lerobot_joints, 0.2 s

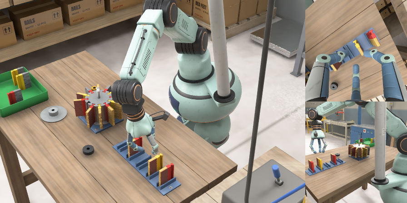R joints -54 37 73 4 74 2, 274 477 135, -26 -1 -96, 60 78 -18, 42, tips 0 -29 147, 26 15 146, -25 14 146. Torso joints 203. Base. Camera 528 1509 1120, -20 -78 -60, -97 25 0
{"j1.pos": -54.1, "j2.pos": 36.9, "j3.pos": 72.8, "j4.pos": 3.7, "j5.pos": 74.0, "j6.pos": 1.9, "grip.pos": 30, "thumb_x.pos": 0.0, "thumb_y.pos": -29.1, "thumb_z.pos": 146.5, "index_x.pos": 25.6, "index_y.pos": 15.0, "index_z.pos": 146.4, "middle_x.pos": -25.0, "middle_y.pos": 14.2, "middle_z.pos": 146.2, "t1.pos": 203.2, "forward.pos": 0.0, "left.pos": 0.0, "turn_left.pos": 0.0}

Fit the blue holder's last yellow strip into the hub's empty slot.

{"j1.pos": -54.9, "j2.pos": 38.8, "j3.pos": 72.4, "j4.pos": 3.7, "j5.pos": 72.5, "j6.pos": 0.4, "grip.pos": 30, "thumb_x.pos": 0.0, "thumb_y.pos": -28.7, "thumb_z.pos": 146.2, "index_x.pos": 25.5, "index_y.pos": 15.0, "index_z.pos": 146.4, "middle_x.pos": -24.8, "middle_y.pos": 13.8, "middle_z.pos": 146.1, "t1.pos": 203.2, "forward.pos": -0.1, "left.pos": 0.1, "turn_left.pos": 0.0}
